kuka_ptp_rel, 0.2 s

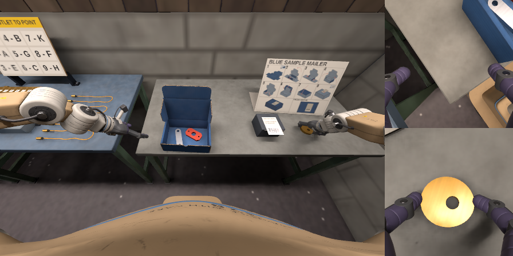R joints 70 48 -119 38 -22 -1 -134, 508 -659 815, 45 -35 -82, -61 -79 0, 58, tips 0 -39 146, 0 36 146. L joints 89 57 -109 118 -44 -22 -161, 424 255 926, 42 -27 -86, -54 -84 0, 94, tips 0 55 146, 0 -55 147. Torso joints 554. Base. Head 0 54. Camera 91 -1 1413, 58 0 -81, 0 -100 0

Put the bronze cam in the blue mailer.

R: GRIP(42.1)
R: SET_thumb({thumb_x 0.0, thumb_y 15.6, thumb_z -6.3})
R: SET_index({index_x 0.0, index_y -17.8, index_z -10.2})
L: GRIP(93.9)
